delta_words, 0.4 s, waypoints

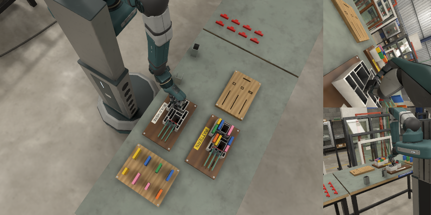R 93 1019 370, -4 93 -35, 85 -15 -50, 9, tips 16 29 124, 16 61 125, 7 45 63. Base. Camera 1960, 2 94 33, 100 -2 0

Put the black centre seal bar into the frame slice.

R right 2 down 3 near 2 tipaway 5 cw 2 tipleft 2 close 9t501513496i502488496m500500500 B500500500
